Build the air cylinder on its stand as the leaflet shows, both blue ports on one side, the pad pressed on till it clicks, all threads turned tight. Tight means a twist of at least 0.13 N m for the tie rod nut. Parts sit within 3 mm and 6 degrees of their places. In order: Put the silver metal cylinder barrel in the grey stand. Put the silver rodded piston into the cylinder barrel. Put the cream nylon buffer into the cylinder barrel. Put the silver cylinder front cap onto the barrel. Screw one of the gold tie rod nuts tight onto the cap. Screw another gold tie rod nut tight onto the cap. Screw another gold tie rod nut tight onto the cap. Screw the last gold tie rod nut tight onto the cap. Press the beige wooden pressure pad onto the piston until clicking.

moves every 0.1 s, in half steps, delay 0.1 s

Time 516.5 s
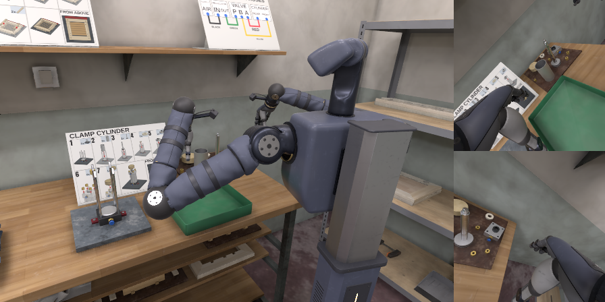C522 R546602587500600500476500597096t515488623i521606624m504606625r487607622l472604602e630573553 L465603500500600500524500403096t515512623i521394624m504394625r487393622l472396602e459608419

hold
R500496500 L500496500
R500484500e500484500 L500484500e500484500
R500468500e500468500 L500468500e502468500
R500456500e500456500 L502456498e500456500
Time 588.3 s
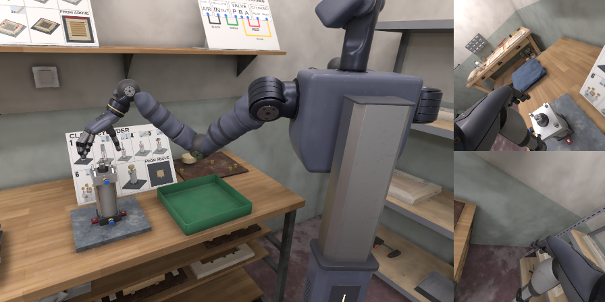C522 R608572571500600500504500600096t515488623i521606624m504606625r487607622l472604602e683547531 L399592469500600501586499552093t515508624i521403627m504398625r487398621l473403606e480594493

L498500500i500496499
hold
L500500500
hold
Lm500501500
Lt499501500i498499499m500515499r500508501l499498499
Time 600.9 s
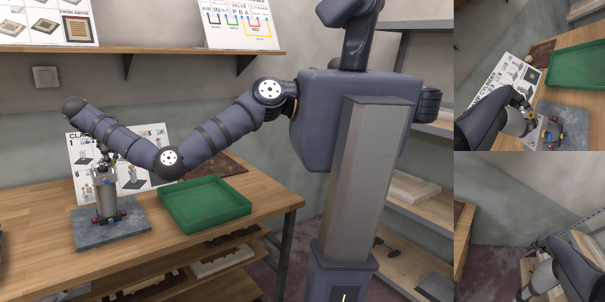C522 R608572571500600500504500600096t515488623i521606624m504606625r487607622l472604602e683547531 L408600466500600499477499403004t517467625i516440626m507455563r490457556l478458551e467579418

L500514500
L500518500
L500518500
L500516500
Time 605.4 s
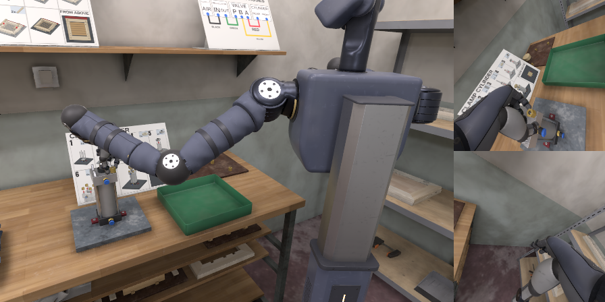C522 R608572571500600500504500600096t515488623i521606624m504606625r487607622l472604602e683547531 L409605463500600499477499403016t516474624i514429626m507456574r490460566l479461559e469580417

L488502465i501504500
L469502480i501506499
L458502502i500507499
L467502524
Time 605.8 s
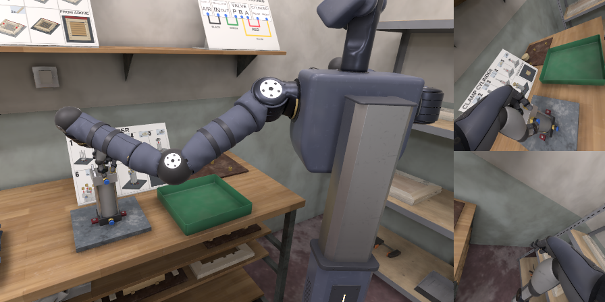C522 R608572570500600500504500600096t515488623i521606624m504606625r487607622l472604602e683547531 L407605457500600500476500403014t516474624i516435625m507456574r490460566l479461559e469579415

L488502535i499499500
L515498531i499496501
L535498520i499494501
L540500496i499494501
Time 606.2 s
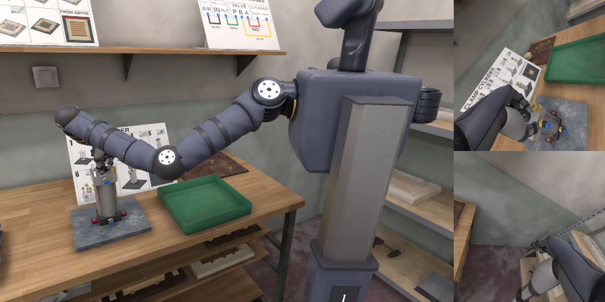C522 R607572571500600500504500600096t515488623i521606624m504606625r487607622l472604602e683547531 L405605463500600500477499403013t516474624i515435625m507456574r490460566l479461559e467578419

L533500474i500499500
L512500463i500502500
L488500463i501505500
L469502480i500507499
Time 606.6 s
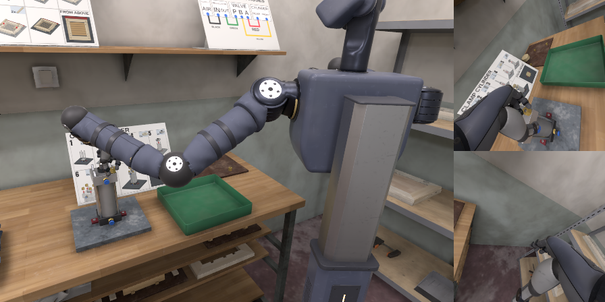C522 R608572571500600500504500600096t515488623i521606624m504606625r487607622l472604602e683547531 L410605459500600500476500403018t516474624i515426626m507456574r490460566l479461559e471581415

L458502502i499509499
L465502524i498503499
L488502535
L517500531i500497500
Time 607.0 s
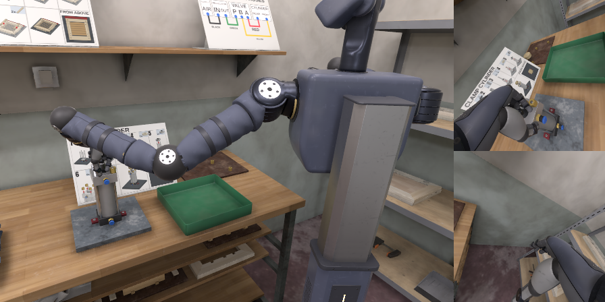C522 R607572571500600500504500600096t515488623i521606624m504606625r487607622l472604602e683547531 L403605460500600500477500403012t515474624i515437625m507456574r490460566l479461559e467578418

L533498520
L529502513i500497501
L516506509
L504506506
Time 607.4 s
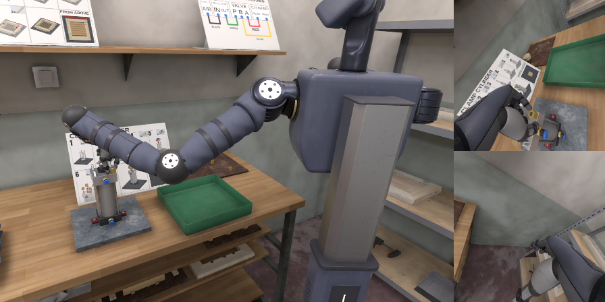C522 R608572571500600500504500600096t515488623i521606624m504606625r487607622l472604602e683547531 L408605465500600499477499403015t516474624i515432626m507456574r490460566l479461559e468581418

hold
hold
hold
hold
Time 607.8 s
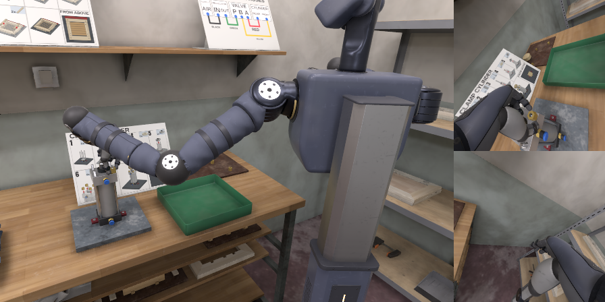C522 R608572571500600500504500600096t515488623i521606624m504606625r487607622l472604602e683547531 L408606466500600499477499403014t516474624i515432626m507456574r490460566l479461559e469581418

hold
L500498498
hold
hold
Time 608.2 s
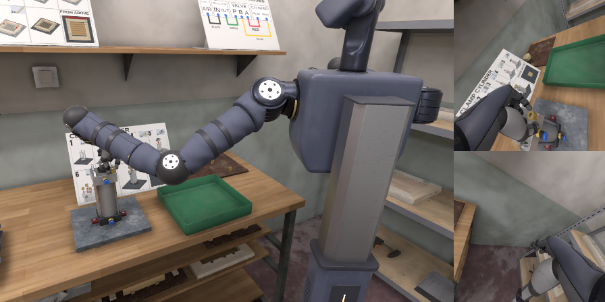C522 R608572571500600500504500600096t515488623i521606624m504606625r487607622l472604602e683547531 L408606465500600499477499403014t516474624i515432626m507456574r490460566l479461559e469581418

hold
L498496492
L499492484
L507494478
L515498473i500502499
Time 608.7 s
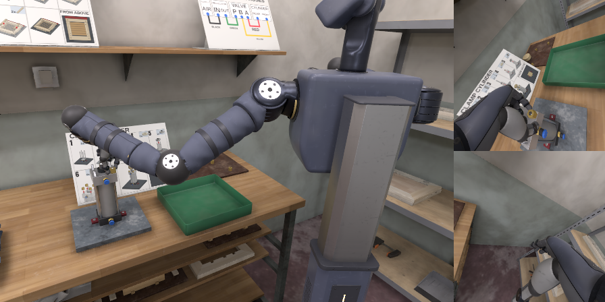C522 R608572571500600500504500600096t515488623i521606624m504606625r487607622l472604602e683547531 L408605464500600500477500403015t516474624i515431626m507456574r490460566l479461559e469581418

L508500468
L490500465i500507498
L467500478i500509498
L454500498i500507499
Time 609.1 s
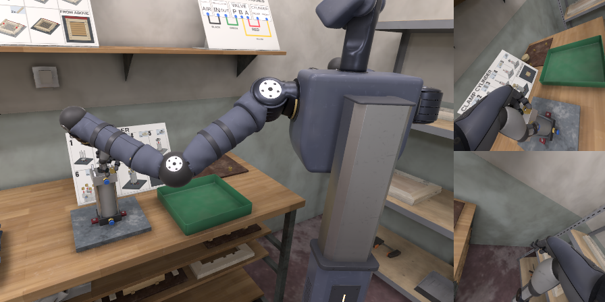C522 R608572571500600500504500600096t515488623i521606624m504606625r487607622l472604602e683547531 L409605458500600500476500403016t516474624i516429626m507456574r490460566l479461559e470581415

L465502524
L488502541i500499501
L518498535i499497501e506508498
L539498516m499500501
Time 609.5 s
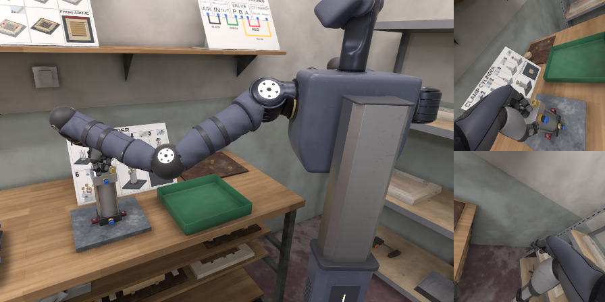C522 R607572571500600500504500600096t515488623i521606624m504606625r487607622l472604602e683547531 L403605461500600500477500403013t515474624i516435625m507457574r490460566l479461559e466577420

L539500490
L527500471
L508502464i501504499
L488502465i501506499
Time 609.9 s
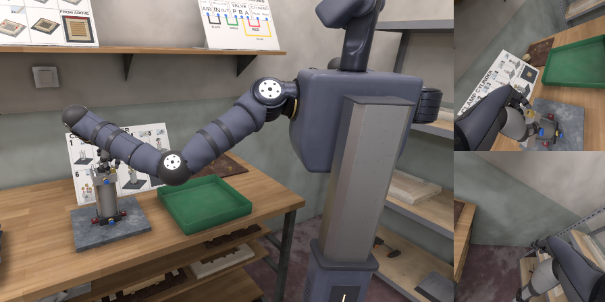C522 R608572571500600500504500600096t515488623i521606624m504606625r487607622l472604602e683547531 L410605462500600499477499403016t516474624i514428626m506456575r490460566l479461559e470581416

L467502478i500507498
L454500498i499507498
L463502522i499502499
L488502539i500499501
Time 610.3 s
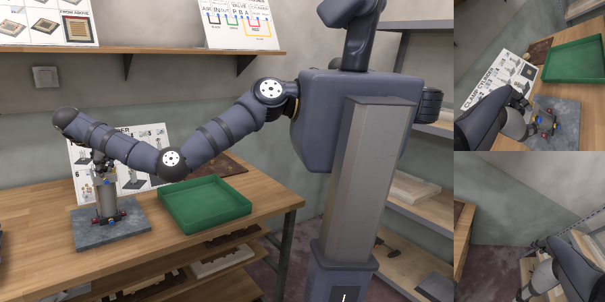C522 R608572570500600500504500600096t515488623i521606624m504606625r487607622l472604602e683547531 L405605457500600500476500403013t515474624i515435625m506457575r490460566l479461559e467577417

L520498535i500498501
L539496516i499498501
L539500490
L527502471
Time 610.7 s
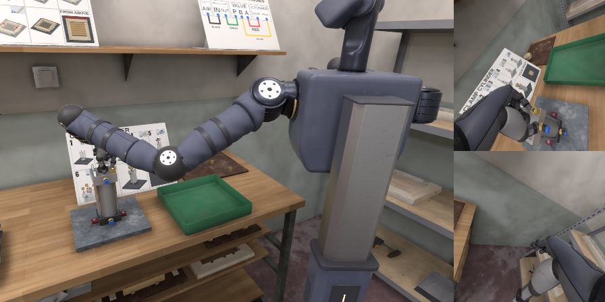C522 R608572571500600500504500600096t515488623i521606624m504606625r487607622l472604602e683547531 L406605464500600499477499403015t516474624i515431626m506457575r490460566l479461559e468579418

L506500464
L486500465i501506499
L467500478i500506498
L454502494i500511498
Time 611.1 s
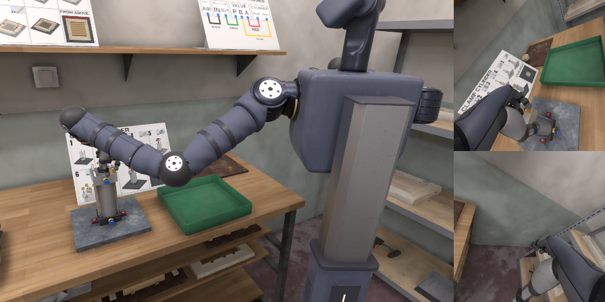C522 R608572571500600500504500600096t515488623i521606624m504606625r487607622l472604602e683547531 L409604458500600500476500403018t516474624i516425627m506456575r490460566l479461559e470580415

L457502520i498511497
L470504545
L508510542i498499500
L539504530i499496501
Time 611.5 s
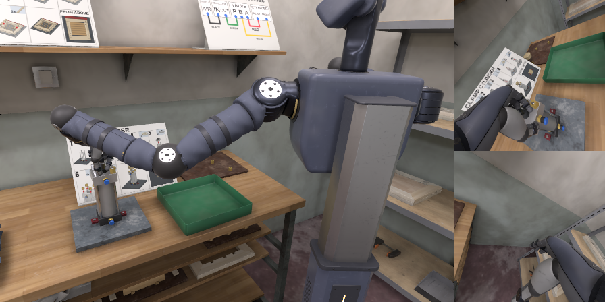C522 R607571570500600500504500600096t515488623i521606624m504606625r487607622l472604602e683547531 L403605461500600500476500403012t515474624i516437624m506457575r490460566l479461559e466577419

L537500512i499496502
L516500501i500497501
Li500499500
hold
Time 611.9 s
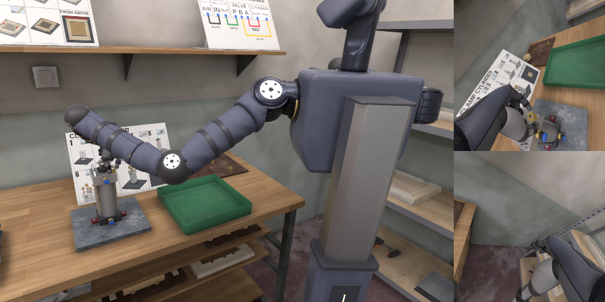C522 R609572571500600500504500600096t515488623i521606624m504606625r487607622l472604602e683547531 L409605465500600499477499403014t516474624i515433626m506456575r490460566l479461559e469581418

hold
hold
L504496500t500495500i500504500
hold
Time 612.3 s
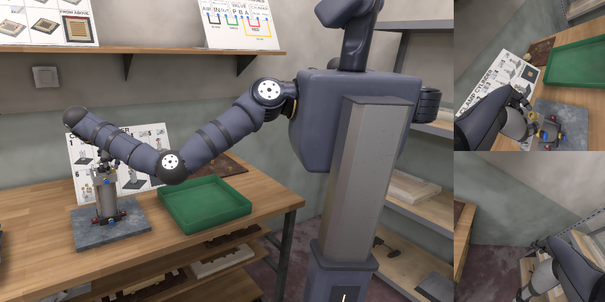C522 R608572571500600500504500600096t515488623i521606624m504606625r487607622l472604602e683547531 L408606466500600499477499403014t516474624i515433625m506456575r490460566l479461559e469581418

L498500502t500495500
Lt500496500i500504500
Lt499496500i500504500
Lt499501500i500504500
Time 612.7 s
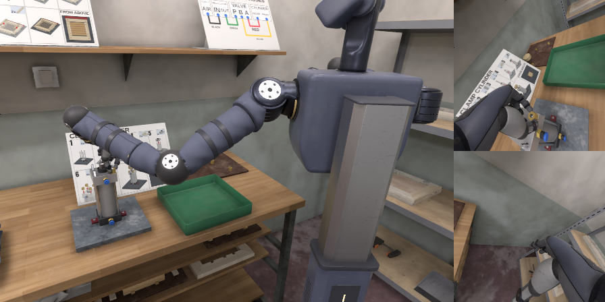C522 R608572571500600500504500600096t515488623i521606624m504606625r487607622l472604602e683547531 L408606466500600499477499403007t516469625i516437625m506457575r490460566l479461559e468581418

Lt500498500i500501500
Lt501485495i502513495m500500498r500500498l500499499
Lt503472489i504524489m501500497r500500497l500499498
Lt504465483i506531484m501500497l501500497
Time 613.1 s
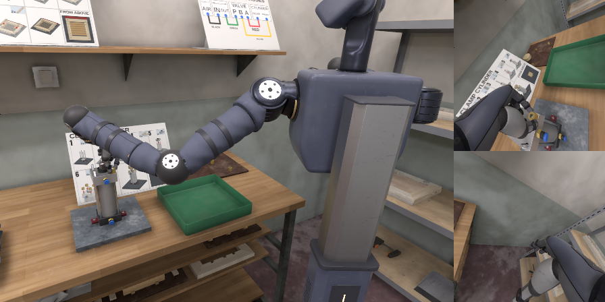C522 R608572571500600500504500600096t515488623i521606624m504606625r487607622l472604602e683547531 L408606466500600499477499403005t515468625i516440625m506457574r490460566l479461559e468581418

L502500500500504500500m500500497r500500497l501500497
L504498500500524500500t505467484i501531484m500500497r500500497
L500498500500546500500m500500497r500500497l500500498
L498500502500556500500m500500497r500500497l500500498
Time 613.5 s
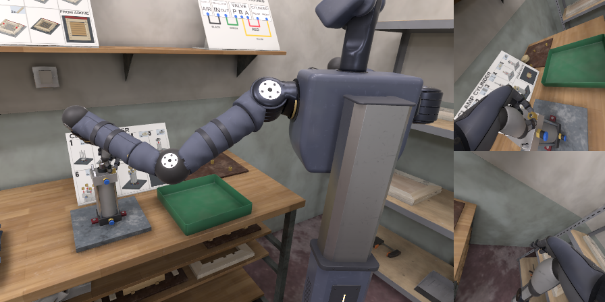C522 R608572570500600500504500600096t515488623i521606624m504606625r487607622l472604602e683547531 L408606466500600500469500405002t514466624i516441625m506456570r490460562l479461555e467580419

L500500502500556500500
L502498500500556500500i506531484m500500497r500499497l500499498e469450519
L502498500500552500500
L502500498498532500500t499468485m500500497e483468511
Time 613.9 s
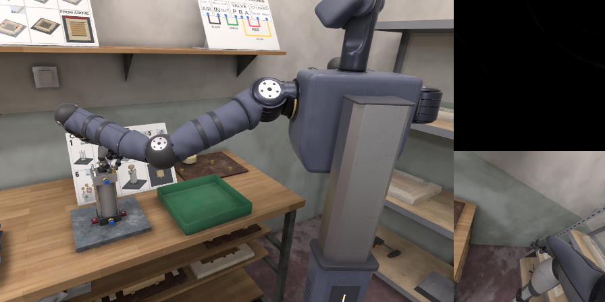C522 R608572571500600500504500600096t515488623i521606624m504606625r487607622l472604602e683547531 L408606466500600500433500426002t520466624i516440625m506456567r490459559l479460553e460571424

L504500498498512500500r499499498l500499499
L504498498500502500500
Lt496468485m500499498l500499499
hold
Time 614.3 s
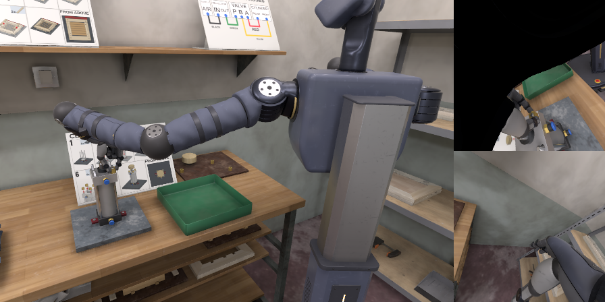C522 R608572571500600500504500600096t515488623i521606624m504606625r487607622l472604602e683547531 L408606466500600500423500437002t521465624i516440625m507456564r490458556l478459551e458567426

hold
L502500498500522500500
L502500498500540500500e483464517
L502500498498528500500t495468485i506532483r500499500
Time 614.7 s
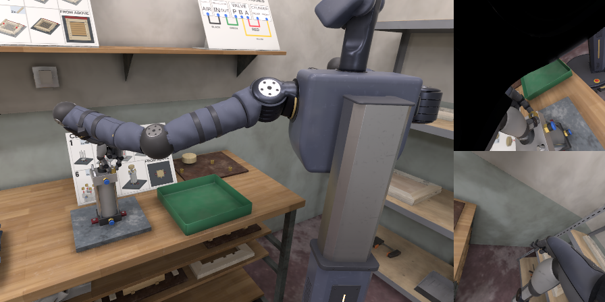C522 R608572571500600500504500600096t515488623i521606624m504606625r487607622l472604602e683547531 L408606466500600500419500442003t521465624i516440625m507455562r490458556l478459551e457566427

hold
L502500496500502500500
hold
L502500498
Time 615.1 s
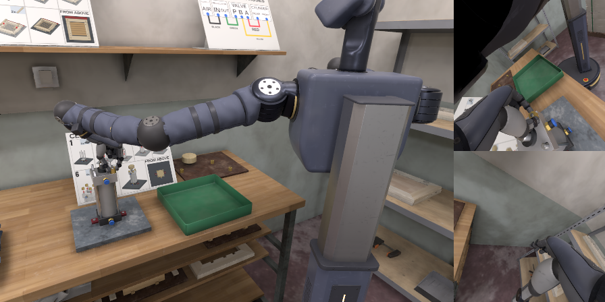C522 R608572571500600500504500600096t515488623i521606624m504606625r487607622l472604602e683547531 L408606466500600500412500452003t521465624i516440625m507455562r490457556l478459551e455562429

hold
L502500498500502500500t494468485
L502500498500516500500e494480504
L502500498498526500500e490466510
L502500498498520500500t493468484i506533482
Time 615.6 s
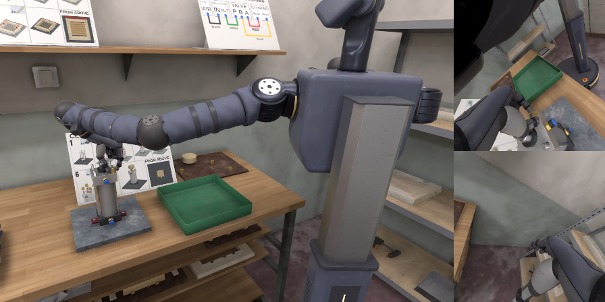C522 R608572571500600500504500600096t515488623i521606624m504606625r487607622l472604602e683547531 L408606466500600500410500457003t520466624i516440625m507455562r490457556l478459551e455560429

hold
hold
hold
L502498498t495483494i503518493
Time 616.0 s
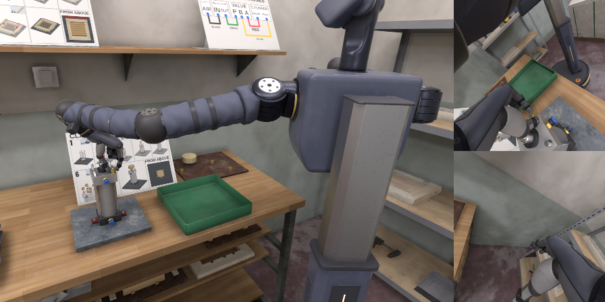C522 R608572571500600500504500600096t515488623i521606624m504606625r487607622l472604602e683547531 L408606466500600500406500465003t520466624i516440625m507455562r490457556l478459551e454557431

Lt501500500i500501500
L502498496t500501500i500499500
L502500494500496500500t500502500i500498500
L502502496500474500500t499503499i500497499
L500502500500450502500t500503500
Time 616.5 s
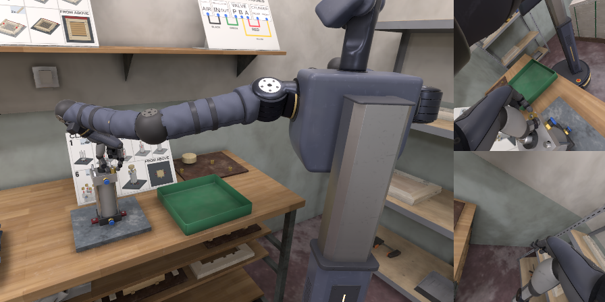C522 R608572571500600500504500600096t515488623i521606624m504606625r487607622l472604602e683547531 L408606466501600499408500461007t521468624i515437625m507455562r490457556l478459551e454558430

L500500500500438502500i500498500
L500498498500436500500t498503500m500500502r500501504l501502502
L500498498500436500500t496502500m500502507l500502505
L502500500502436500500t496501500m500502508r500503504l501502505
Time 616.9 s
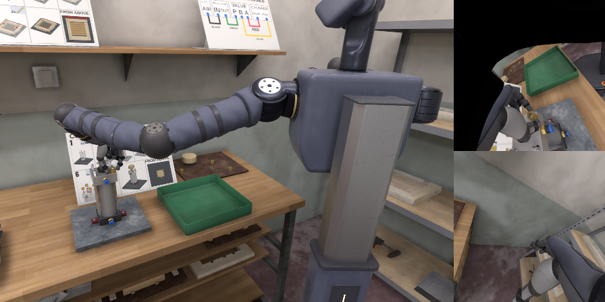C522 R608572571500600500504500600096t515488623i521606624m504606625r487607622l472604602e683547531 L408606465500600499435499424012t519472624i515435625m507455564r490458558l479460552e459564421

L502500502502436500500t497500500m500500508r500501505l500500503e540552466
L500500500500436500500m500499504r500501505l500500502e541558476
L500500500500436500500t499500500m500500502r500499503l500500502
L500500500500436500500i499500500m499500502r500500502
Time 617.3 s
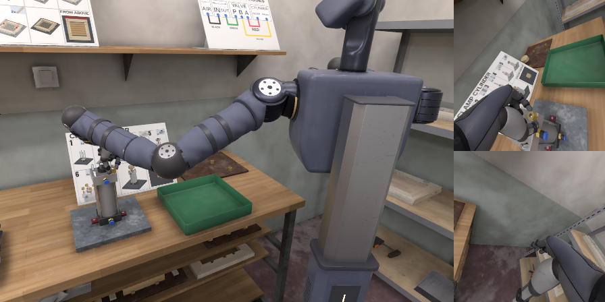C522 R608572571500600500504500600096t515488623i521606624m504606625r487607622l472604602e683547531 L408606466500600500478500402012t516472624i515435625m507456572r490460564l478461557e468574414

L502500500500438500500l501500502e541548486
L502498500500442500500r500500501
L500500500500464500500
L498502500500486500500l500500501
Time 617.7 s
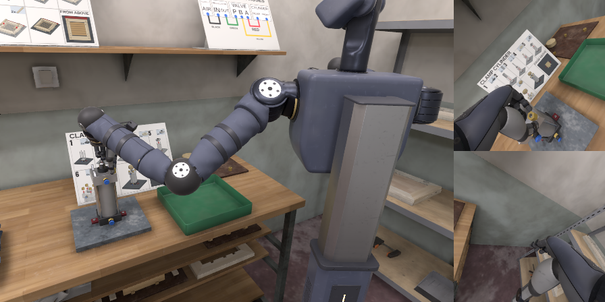C522 R608572571500600500504500600096t515488623i521606624m504606625r487607622l472604602e683547531 L408606466500600500522500402012t516472624i515434625m506457574r490460566l479461559e476583410

L498502500500498500500
hold
hold
L498504498t499496500i500504500
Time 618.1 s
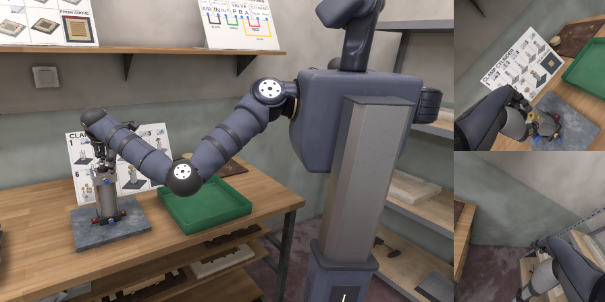C522 R608572571500600500504500600096t515488623i521606624m504606625r487607622l472604602e683547531 L408606466500600500524500403012t516472624i515434625m506457574r490460566l479461560e477584409

L496506498
Lt500496500i501505500
Lt500496500i501505500
Lt500496500i500501500
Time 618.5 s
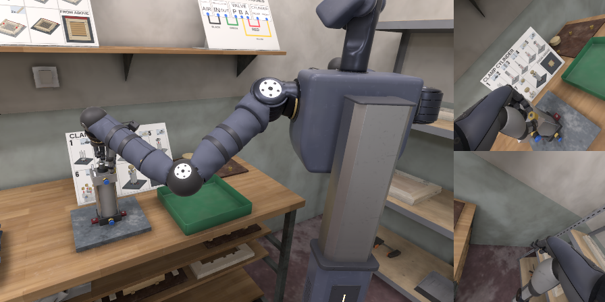C522 R608572571500600500504500600096t515488623i521606624m504606625r487607622l472604602e683547531 L408606466499600500524500403006t515469624i516438626m506457574r490460566l479461560e477584409

L498506498t501495499i501506498
Lt502483494i503519493m500500498r500500498l500500498
Lt503471487i505530486m500500497r500500497l501500497
Lt504468484i506532483
Lt504467484i506532483m500500497r500500497l501499497
Lm500500497r500500497
Lm500500497l500500498
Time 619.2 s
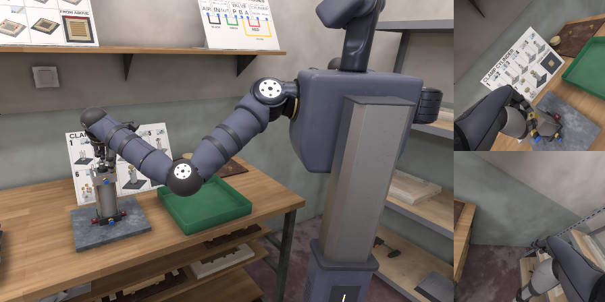C522 R608572571500600500504500600096t515488623i521606624m504606625r487607622l472604602e683547531 L408606466499600500524500403003t515466624i516441625m506456570r490459563l479460556e477584409

Lm500500497r500500497l500500498
hold
L498506498500502498500m500500497r500499497l500499498
L498506498500520498500
L498506498500542496500m500500497r500499497l500499498
